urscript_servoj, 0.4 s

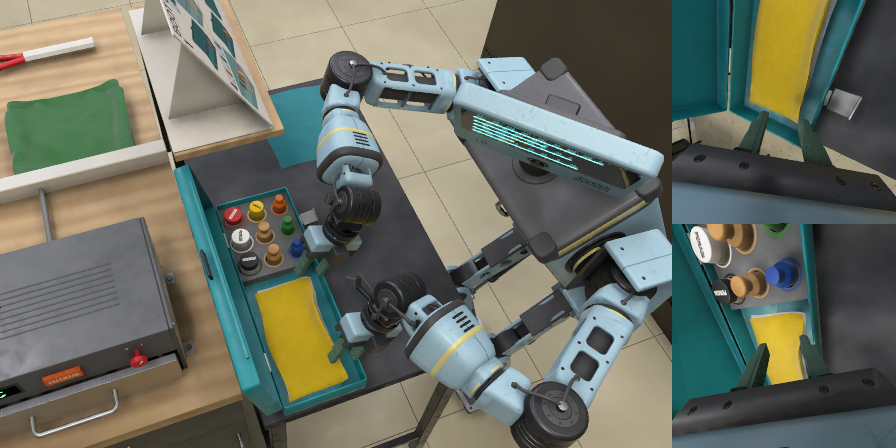R joints 137 22 -98 101 76 -80 -10, 579 -54 84, 44 0 -90, -90 -1 -44, 43. L joints 133 36 -93 108 73 -82 -17, 582 144 83, 44 0 -90, -90 0 -44, 43. Torso joints 305. Base. Camera 833 585 1278, -24 -51 -83, -93 37 5
servoj([2.3956, 0.3812, -1.7060, 1.7585, 1.3307, -1.3963, -0.1669]) # right
rq_move(155) # right
servoj([2.3239, 0.6354, -1.6227, 1.8790, 1.2793, -1.4320, -0.3039]) # left
rq_move(155) # left
set_torso([0.305])
set_base([0.000, 0.000, 0.0000])

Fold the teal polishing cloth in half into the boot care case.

servoj([2.4369, 0.3762, -1.6691, 1.7129, 1.4837, -1.4499, -0.2326]) # right
rq_move(143) # right
servoj([2.3630, 0.6175, -1.5791, 1.8253, 1.4322, -1.5120, -0.3616]) # left
rq_move(144) # left
